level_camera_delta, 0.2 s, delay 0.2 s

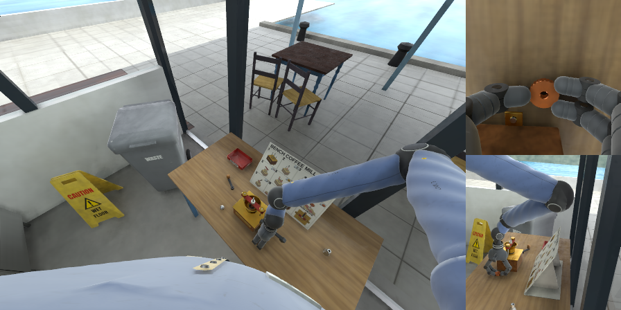R 161 946 228, -1 100 -1, -71 -1 -70, 25, tips 0 -26 158, 15 21 160, -15 21 160. Camera 953, 0 77 64, 100 0 0

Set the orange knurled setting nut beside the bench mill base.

R500506500501500500485t500505498i500495497m500497499
